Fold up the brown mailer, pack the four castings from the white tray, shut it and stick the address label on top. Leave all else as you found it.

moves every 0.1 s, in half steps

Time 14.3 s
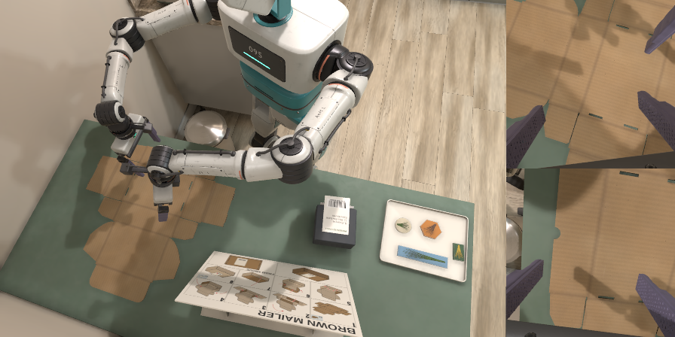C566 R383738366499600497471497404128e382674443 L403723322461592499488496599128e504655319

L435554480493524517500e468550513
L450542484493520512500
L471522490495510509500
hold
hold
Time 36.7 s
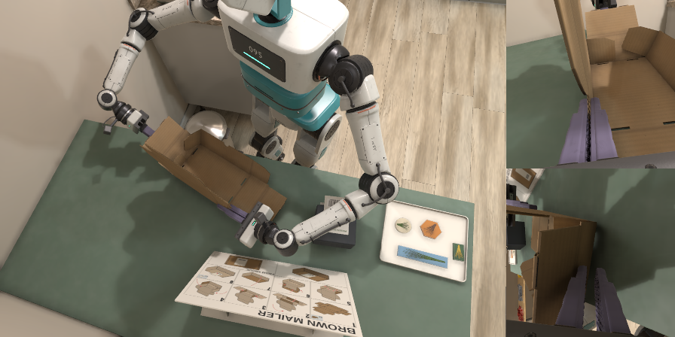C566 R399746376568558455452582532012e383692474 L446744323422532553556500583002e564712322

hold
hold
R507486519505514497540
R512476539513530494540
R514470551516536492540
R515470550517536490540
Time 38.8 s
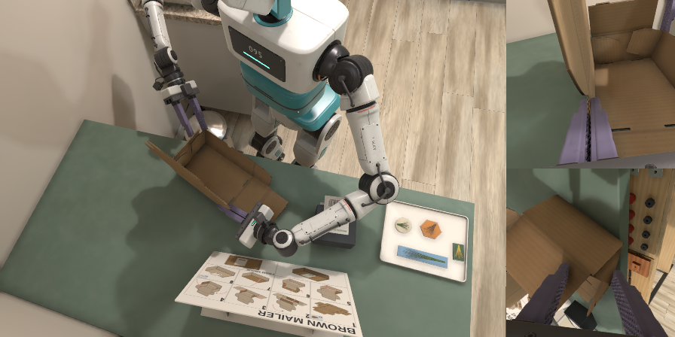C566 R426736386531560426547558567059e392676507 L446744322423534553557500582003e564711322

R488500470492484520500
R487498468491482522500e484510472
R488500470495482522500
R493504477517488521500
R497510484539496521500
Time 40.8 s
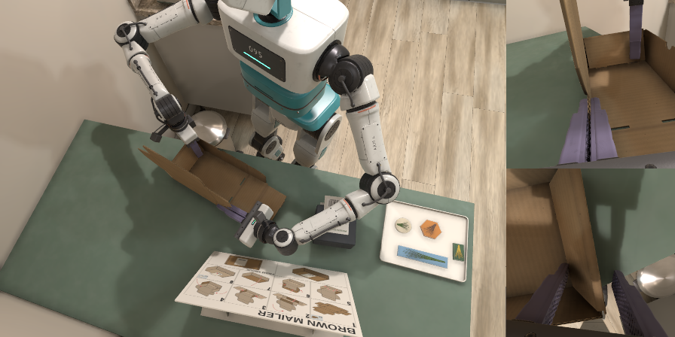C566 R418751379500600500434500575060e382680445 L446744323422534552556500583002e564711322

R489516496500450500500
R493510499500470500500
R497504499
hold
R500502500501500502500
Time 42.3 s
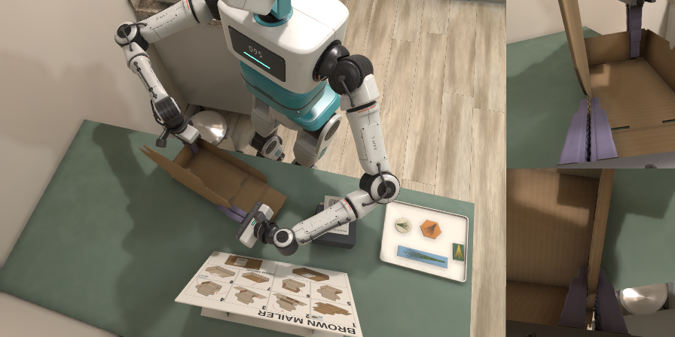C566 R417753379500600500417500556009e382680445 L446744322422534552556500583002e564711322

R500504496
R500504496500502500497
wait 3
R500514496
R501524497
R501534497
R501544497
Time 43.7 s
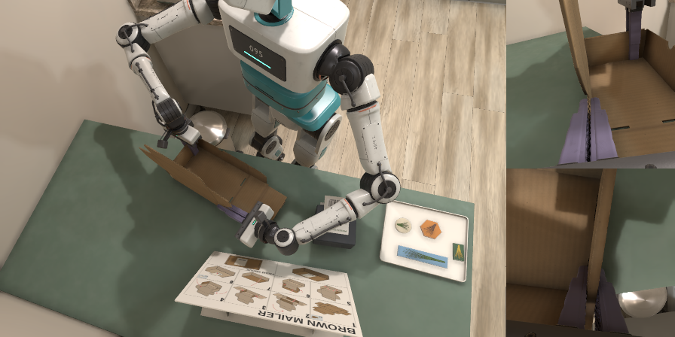C566 R417755378499600499417499555009e382681445 L446744322422534552555501583002e565711322

hold
hold
hold
hold
hold
R502514499 L499502503502502499510
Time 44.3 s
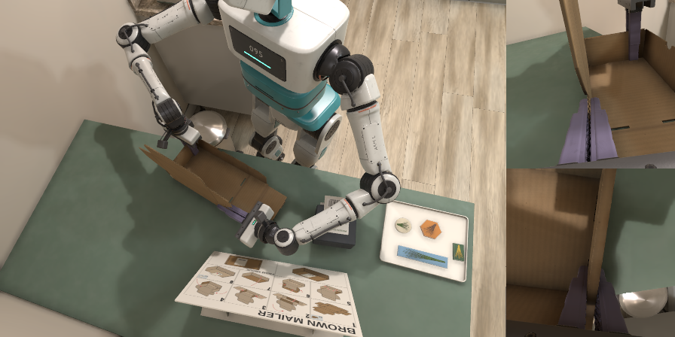C566 R417755378499600499417500556009e382681445 L446744322422534552556501583002e565711322

R498502501 L496498500
R474500510 L488486493502504499500
R442500523502504499500 L479470484500504500500
R414502539502508499500e486484562 L475454467498504501500
R412500538 L476454469504504498500
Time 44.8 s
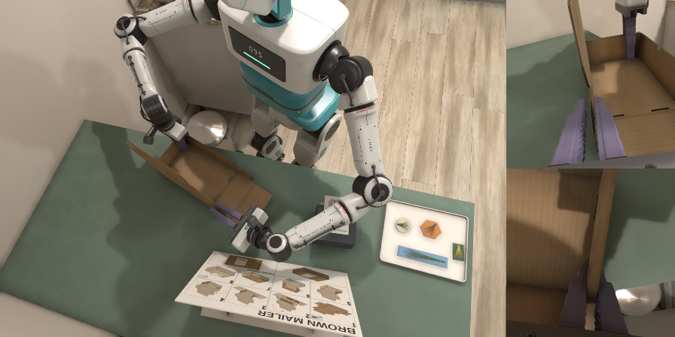C566 R403755384501600500419501558009e380680453 L442737318424535555558500581012e559710319

R435500527500504500500 L475476476514490487500e476478483
R467500514 L479498484525478473500
R487500506 L483510488529472464500
L482516491532468460500
R499500498 L482518491532466460500
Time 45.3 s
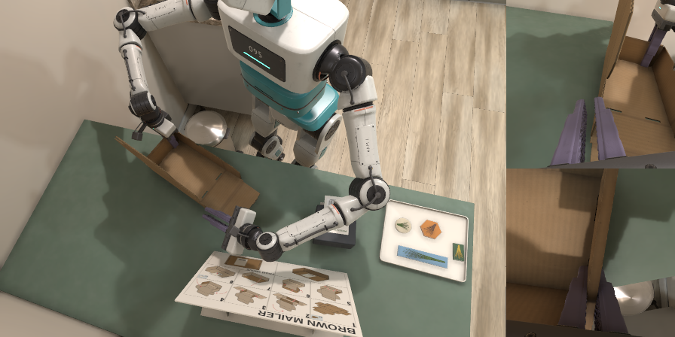C566 R396755387500600500419500559009e379678459 L436738314424545547533464587012e555704316

L485520492532468460500
L485520492532468460500
L485520492532468460500
L486520494535468461500e473476486
L487520495534468459500
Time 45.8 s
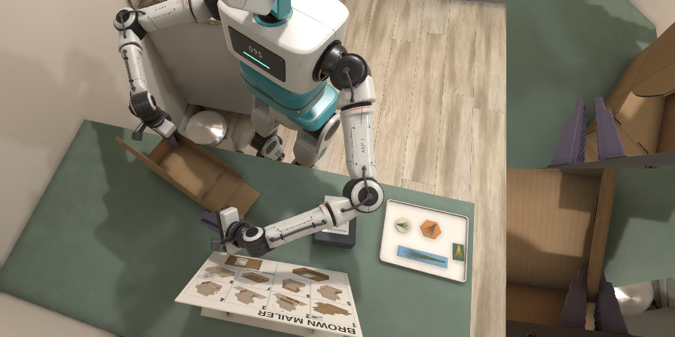C566 R396755387500600500419500559009e379679459 L432744312430559541488434574012e550699312

L486518494532468460500
L487518495532468460500
L490520498532468460500
L495518504529470464500
L517520527520482477500
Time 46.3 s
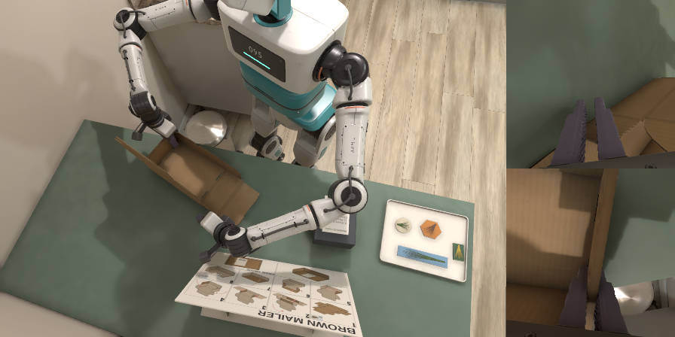C566 R396755387500600500419500559009e379679459 L430749313442570542445429544012e539694311

L539520552507492492500
L541512567501498497500e557500499
L531504574e544494499
L504502578e518496500
L482502578e489502501
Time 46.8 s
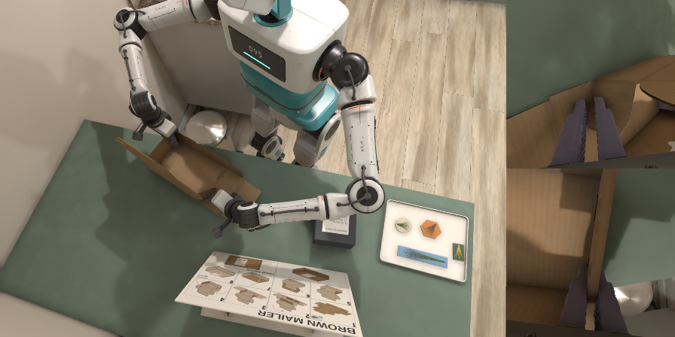C566 R397755387500600500418500558009e379678459 L436751332443571541443430542012e549694310

L459500566e465506501
L442500550e444508503
L431500527e435510507
L427498506e429506510
L435498489e436502511
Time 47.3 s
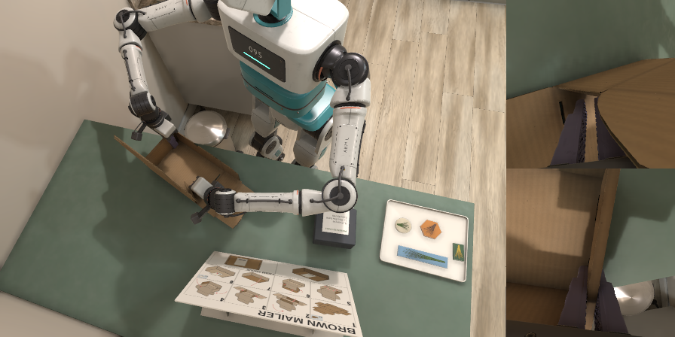C566 R396755387500600500420500561009e379679459 L419751340443571542443430542012e534696312

L451498481e453500509
L499492489e502496499
L551486500e554490487
L587482500e587484483
L602484500
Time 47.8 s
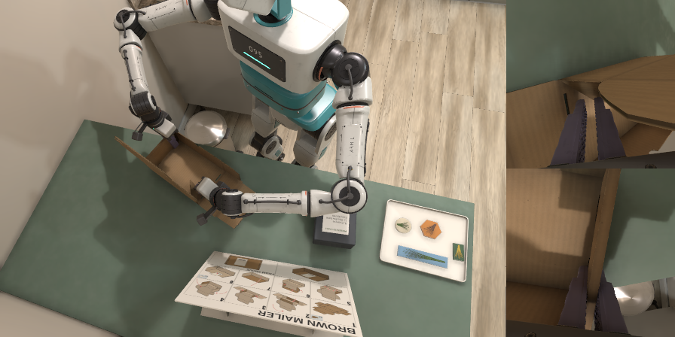C566 R397755387500600500419500559009e379679459 L429748339443571542443429542012e539694311

L607492495
L608498495
L611502495
L609504501
L603506519
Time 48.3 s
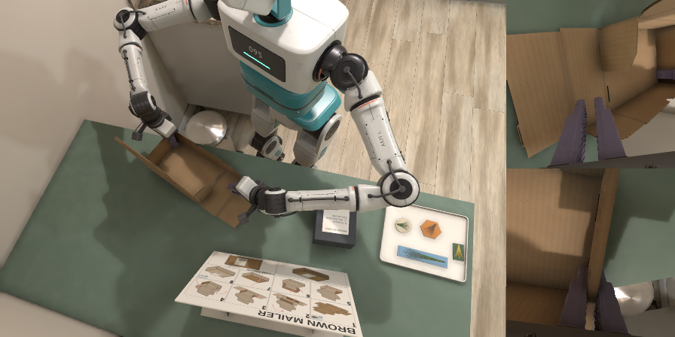C566 R396755387500600500419500559009e379679459 L458748338443571541443429542012e568689312

L594506543
L579506567
L558508583
L520510592e511498504
L484510587e471522490
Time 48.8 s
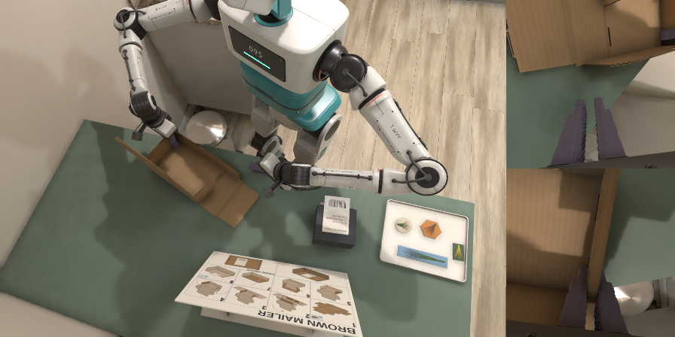C566 R397755387500600500419500559009e379679459 L472750359443571541443429542012e583685318

L450508553e441536479
L435510512
L449506467
L469500435
L469498426
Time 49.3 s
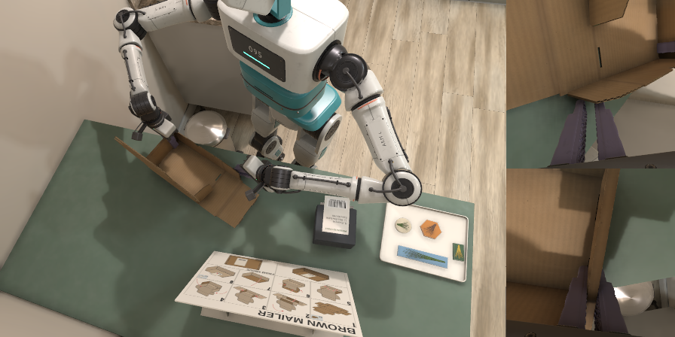C566 R396755387500600500419500559009e379679459 L459751354443571542443430542012e571691314

L455496435
L438496454
L426496476
L421496502
L425498525e426510493
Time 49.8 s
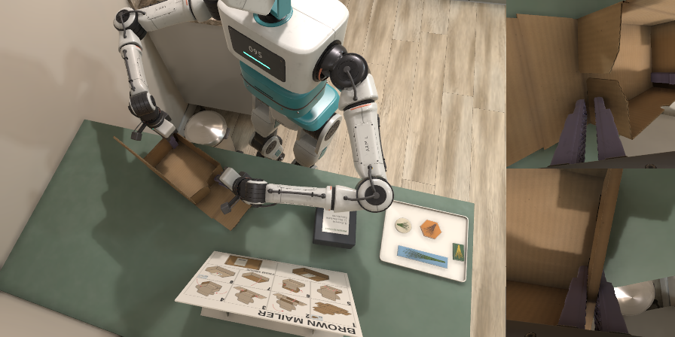C566 R396755387500600500420500560009e379679459 L441750348444571543443430542012e555695311

L441500548e438506496
L458500565
L479502568
L498502556
L513498509
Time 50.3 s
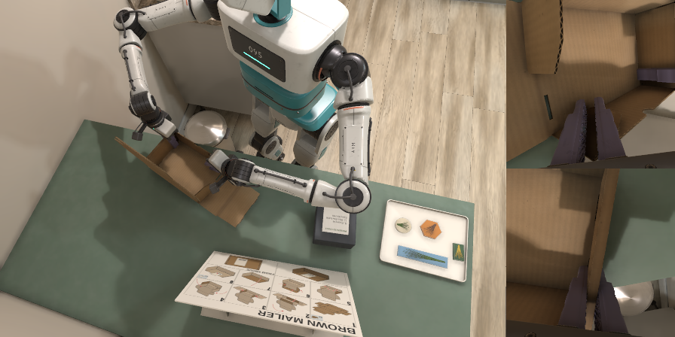C566 R397755387500600500419500558009e379679459 L434751363443571542443430542012e543697311

L521494461501500502500
L529492431
L540492421501500502500
L553492426504500505500
L565496436505500506500
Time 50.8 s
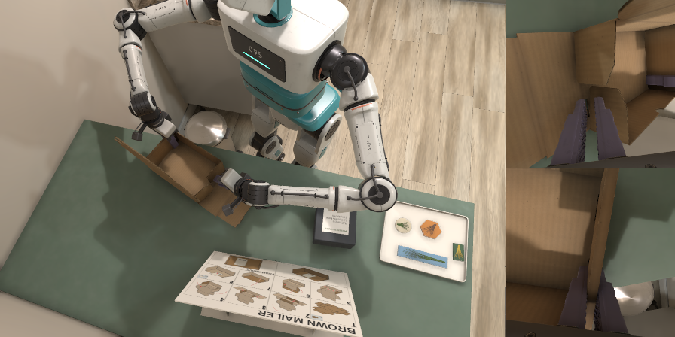C566 R396755387500600500419500559009e379679459 L445748344441568543445427540012e557694311

L569500440505500506500
L569500440505500506500
L565500436506500508500e558482514
L561500433506502508500
L560500431505502506500
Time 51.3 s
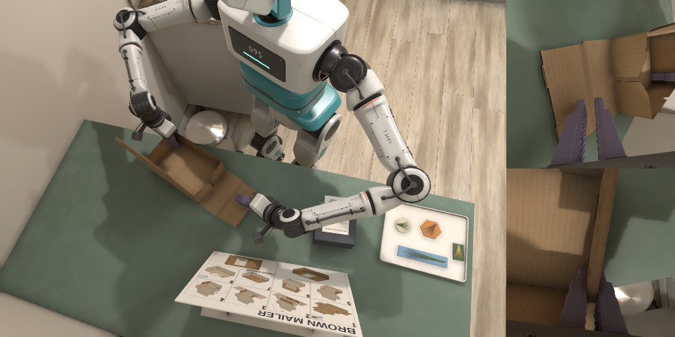C566 R396755387500600500419500559009e379679459 L463748326436562547450421536012e575690315

L556502433505500506500
L546502444503500507500
L536502459503500505500
L517500476
L505500491
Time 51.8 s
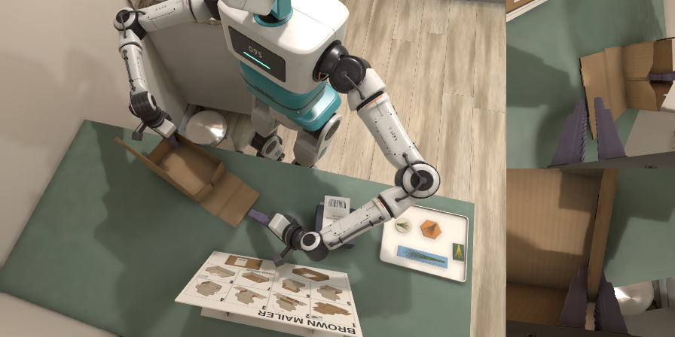C566 R396755387500600500419500559009e379679459 L472748314434557548454418534012e580689317

hold
hold
R500498500494500492500 L497500504
R498496501488500484500 L494502505
R498498501488500484500 L480502514
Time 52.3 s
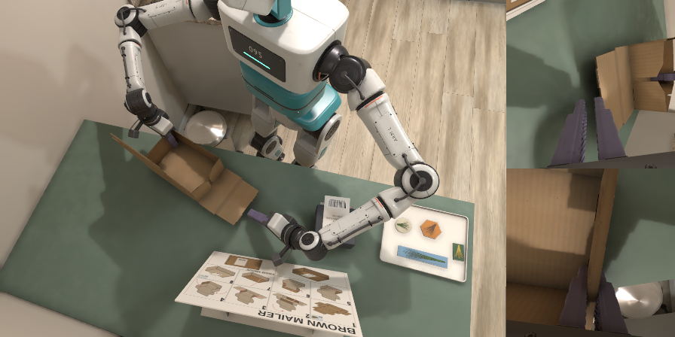C566 R396755387508600495420510559009e379679463 L471749315434557548454418534012e580689317

R500498500489500486500 L464502526
R500498500 L444502540
L428502553e458516487
R501500497503500507500 L425500556e453514485
R501502497509500514500 L429494552
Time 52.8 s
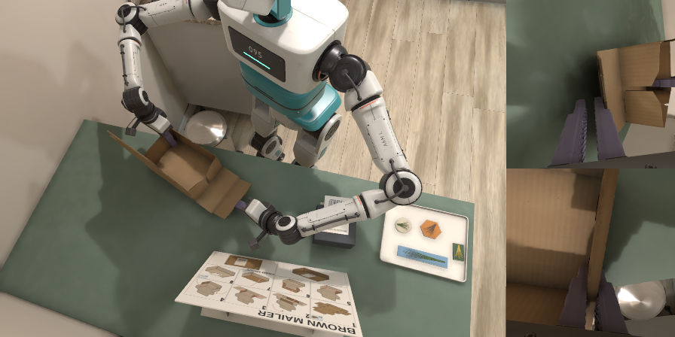C566 R395755388508599494420510559009e379679466 L456749325434558548454418534012e571693315

R513500489508498512500 L438486552
R524502482503496505500 L444476554
R518504487501498502500 L460490541
R505502496500500500500
hold
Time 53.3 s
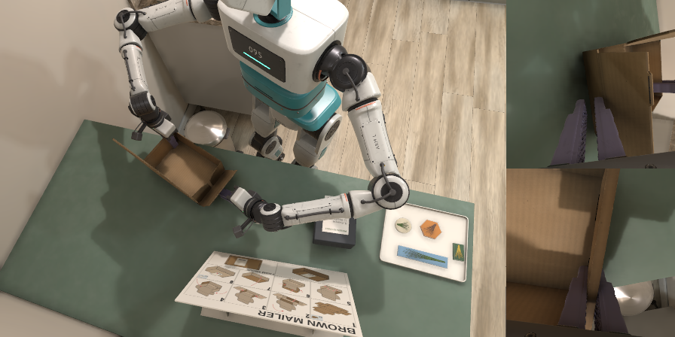C566 R396755387500600500419500559009e379679460 L446745334434558548453418534012e564694313

hold
L480484501500500500528
L461470503
L454468511
L456474519
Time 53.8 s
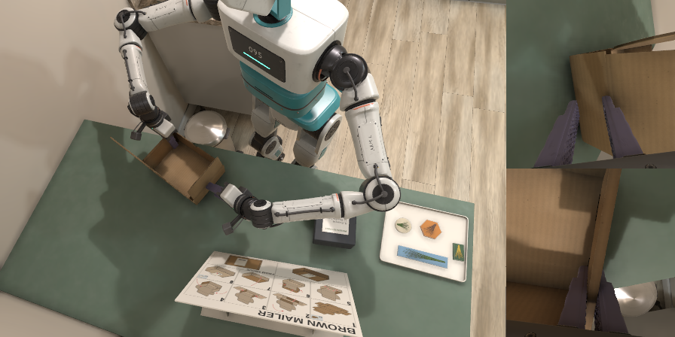C566 R396755386502600499420502560009e379679460 L439740336434558548453418534040e559694311

L457480525499500498500
L462490527495500494500e455484490
L473500522486500480500
L482510522477502467500
R511502490502494504500 L485518520473502462500
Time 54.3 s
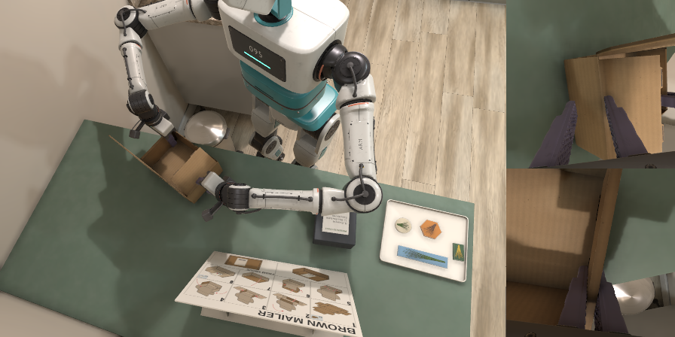C566 R395755388500600500421500561009e379679462 L433739338447576539439434545038e545687308

L485522520472500460500
L484526523472500460500
L484536523474502459500
L488548521473502458500e387472528
L500556509469500455500e385470538
